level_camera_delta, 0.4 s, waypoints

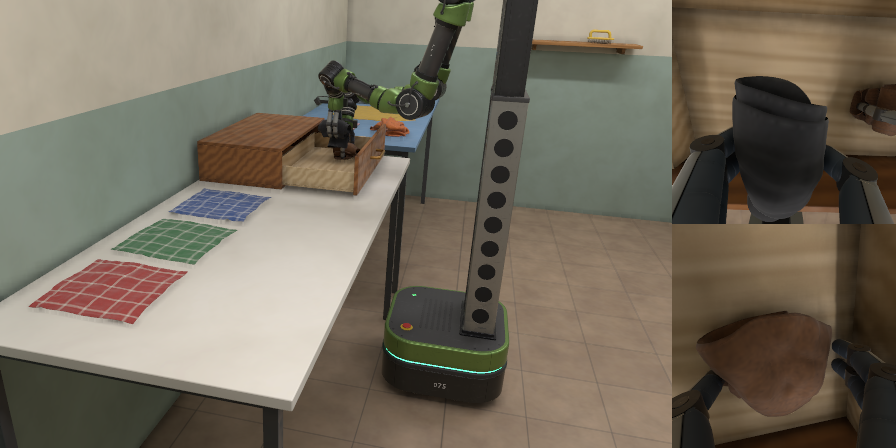R 62 598 2363, 3 99 12, 26 -12 96, 107, tips 0 -65 146, 12 60 147, -12 60 147. L 11 474 2134, -1 100 0, 29 0 96, 27, tips 0 22 146, 12 -22 146, -12 -22 146. Base. Camera 642, 1 37 93, 100 -3 0

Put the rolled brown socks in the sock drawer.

R500488500497500501510t500494499i500505500m500505500 L500500500500500500498t500499499i500500500m500500500 B500500500
